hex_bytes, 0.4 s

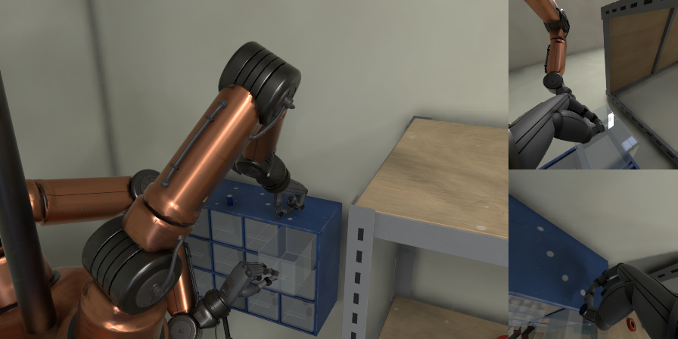R 67 570 1030, -2 100 8, 79 -3 61, 3, tips 15 27 90, 15 48 91, 6 38 53, -9 35 47. L 25 636 883, 90 13 42, -12 99 -5, 0, tips 13 -35 104, 14 -44 105, 6 -38 52, -8 -36 47. Camera 1838, -1 40 91, 100 2 0

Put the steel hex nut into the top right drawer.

6B36587D285877D459FFF800800800800800800800800800800800800800800800800800800FFF800800800800800800800800800800800800
